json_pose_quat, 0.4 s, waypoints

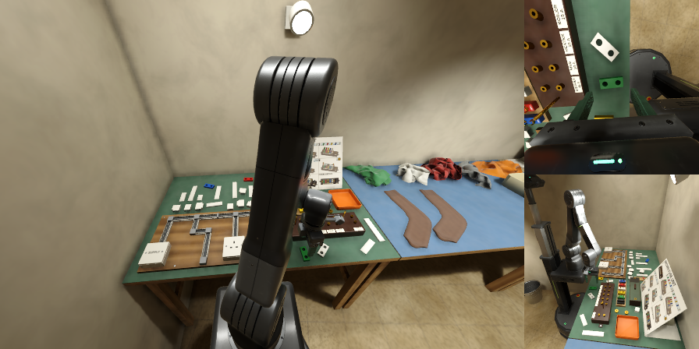R 279 -207 80, 0 0 -100, -100 -3 0, 69. Base. Camera -83 -7 704, 79 -6 -61, -7 -100 0
{"arm": {"position": [0.279, -0.207, 0.080], "rotation": [0.002, 0.718, -0.696, 0.000], "gripper": 0.069}, "base": [0.000, 0.000, 0.000]}

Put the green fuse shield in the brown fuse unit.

{"arm": {"position": [0.279, -0.207, 0.015], "rotation": [-0.001, 0.727, -0.686, 0.001]}}
